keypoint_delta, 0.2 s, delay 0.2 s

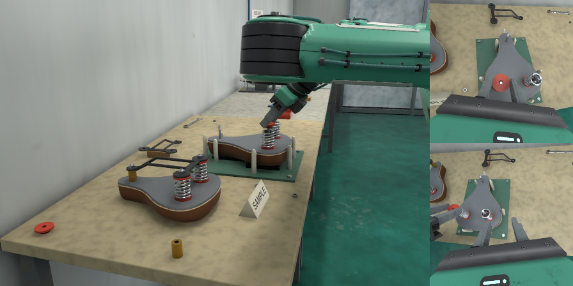R 238 222 1151, -61 79 6, 10 0 100, 46. L 143 265 1006, -52 78 36, 57 0 82, 38. Base. Camera 414, -1 31 95, 100 3 0

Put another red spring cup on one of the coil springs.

R500500500 L501510501493499490505499506 B500500500
